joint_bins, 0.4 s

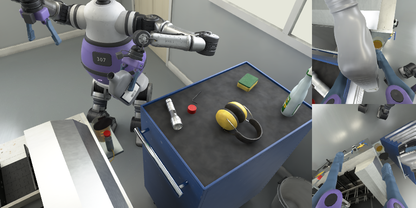R joints 132 8 -99 59 -52 109 -126, 485 -52 1259, 0 0 -100, 0 100 0, 100. L joints 96 70 -76 133 78 -74 -136, 455 247 1065, 59 -22 -78, -35 -94 0, 55. Torso joints 196. Camera 1166 556 1746, -67 -16 -72, -24 97 1

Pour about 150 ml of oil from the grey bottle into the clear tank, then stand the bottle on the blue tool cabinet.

128 128 128 128 128 128 128 255 127 157 141 111 118 155 109 118 128
